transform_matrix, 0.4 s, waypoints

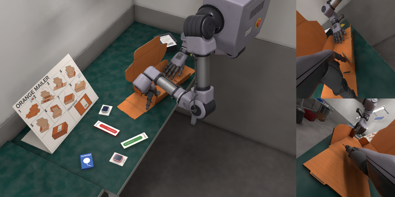R 335 -100 748, 1 19 -98, -4 98 19, 30, tips 55 104 74, 30 143 97, 5 154 101, -20 145 97, -44 122 86. L 278 228 819, -2 6 -100, -38 92 7, 71, tips 15 12 123, 26 -104 125, 5 -44 75, -11 -40 66, -27 -38 60. Base. Camera -524 1213 2112, 45 -54 -71, -77 -64 0
right matrix: -0.999 -0.040 0.009 0.335 -0.037 0.981 0.192 -0.100 -0.016 0.191 -0.981 0.748; gripper: 0.030; thumb: 0.055 0.104 0.074; index: 0.030 0.143 0.097; middle: 0.005 0.154 0.101; ring: -0.020 0.145 0.097; little: -0.044 0.122 0.086
left matrix: -0.926 -0.378 -0.025 0.278 -0.378 0.924 0.061 0.228 0.000 0.066 -0.998 0.819; gripper: 0.071; thumb: 0.015 0.012 0.123; index: 0.026 -0.104 0.125; middle: 0.005 -0.044 0.075; ring: -0.011 -0.040 0.066; little: -0.027 -0.038 0.060
base: 0.000 0.000 0.000

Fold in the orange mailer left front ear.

right matrix: -1.000 -0.015 -0.005 0.333 -0.015 0.996 0.087 -0.100 0.003 0.087 -0.996 0.734; gripper: 0.015; index: 0.028 0.136 0.104; middle: 0.004 0.127 0.123; ring: -0.020 0.142 0.100; little: -0.045 0.122 0.086
left matrix: -0.923 -0.385 -0.021 0.285 -0.386 0.921 0.055 0.238 -0.002 0.059 -0.998 0.818; gripper: 0.072; thumb: 0.016 0.012 0.123; index: 0.026 -0.105 0.125; little: -0.027 -0.038 0.059
